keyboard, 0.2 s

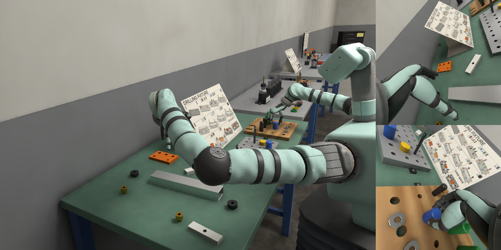R 467 534 1429, 0 100 0, -100 0 1, 22, tips 13 21 104, 20 55 105, 5 55 105. L -92 396 902, 0 100 0, 19 0 -98, 81, tips 13 10 103, 18 -89 104, 3 -90 105. Base. Camera 589, -1 34 94, 100 4 0

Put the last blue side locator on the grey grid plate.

R> r15 x15
